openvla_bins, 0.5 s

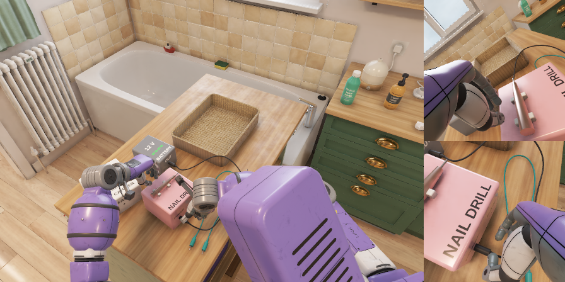R -75 248 934, -53 72 46, 51 -17 85, 13, tips 17 27 106, 17 67 108, 6 43 74, -10 41 66. L -197 124 951, 15 53 83, -48 77 -41, 12, tips 15 -34 124, 21 -60 125, 4 -60 125, -12 -61 122. Base. Camera 886, -2 -71 -70

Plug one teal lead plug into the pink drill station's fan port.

138 132 119 144 85 77 36 128 128 128 128 128 128 128 128 128 128 128 128 128 128 128 128 128 128 32 128 128 128 128 128 128 128 128 128 128 128 128 128 128 128
